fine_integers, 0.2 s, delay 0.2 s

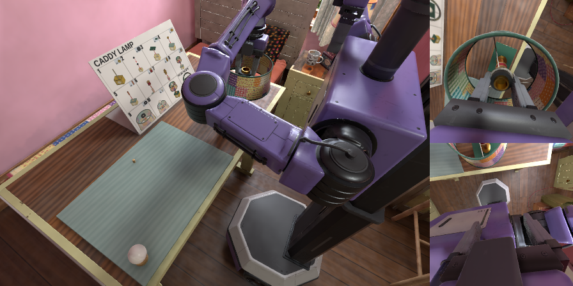R 147 -144 1166, 0 0 -100, 0 -100 0, 94. L 374 -116 1009, 0 0 -100, -100 -10 0, 45. Base. Camera 175 546 1436, 26 -58 -77, -89 -46 5
14713,-14447,116605,-31409,2,22,9400,37447,-11645,100937,-23240,21112,-39,4475,0,0,0

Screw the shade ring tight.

14730,-14454,116634,-31409,0,20,9400,37453,-11657,100924,-23342,20999,-72,5575,3,-7,0
